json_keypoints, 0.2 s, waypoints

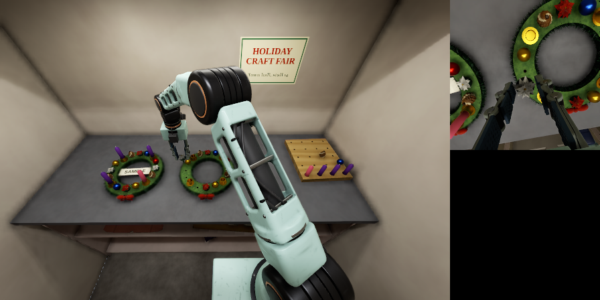R 531 336 145, 0 0 -100, 4 -100 0, 38. Base. Camera 1 134 727, 70 0 -72, -1 -100 0
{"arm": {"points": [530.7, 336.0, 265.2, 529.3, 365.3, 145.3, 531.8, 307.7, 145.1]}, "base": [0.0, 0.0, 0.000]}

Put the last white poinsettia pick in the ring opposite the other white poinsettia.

{"arm": {"points": [530.7, 336.0, 249.2, 529.4, 361.5, 129.3, 531.7, 311.6, 129.1]}, "base": [0.0, -0.1, 0.000]}
